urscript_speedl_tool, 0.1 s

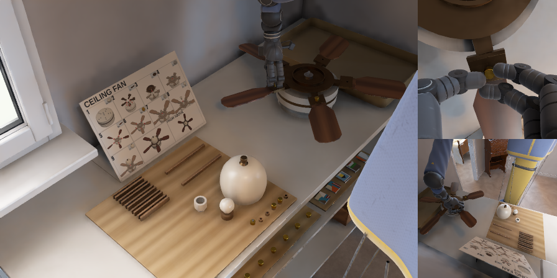R 209 1070 1506, 5 98 -21, 13 -21 -97, 0, tips 0 -14 158, 15 17 161, -15 -1 154. Base. Camera 1996, -2 66 75, 100 3 0

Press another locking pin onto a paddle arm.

speedl(in_tool([-0.005, -0.001, 0.002, 0.00, 0.00, 0.00]), a=5)
rq_move(255)
set_thumb([0.000, 0.000, 0.000])
set_index([0.000, 0.000, 0.000])
set_middle([0.000, 0.000, 0.000])
set_base([0.000, 0.000, 0.00])
